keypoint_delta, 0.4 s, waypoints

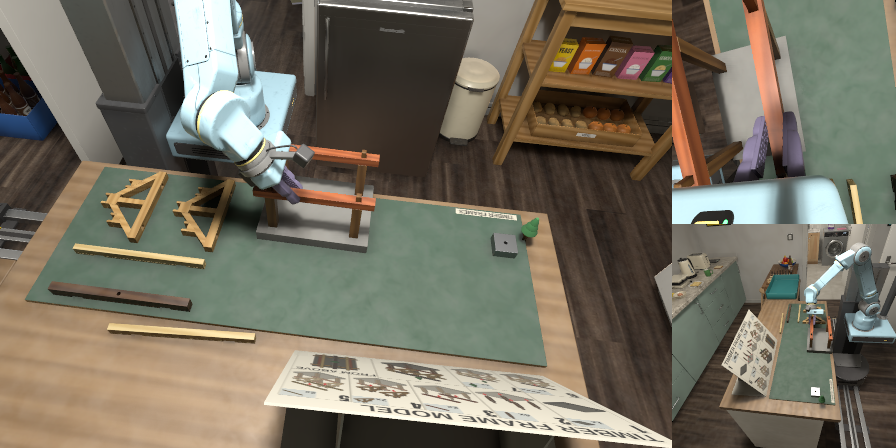R -52 588 497, 57 82 -8, -13 0 -99, 17. Camera 727, 3 80 60, 100 -4 0

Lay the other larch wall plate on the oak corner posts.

R501501500499500513496500487
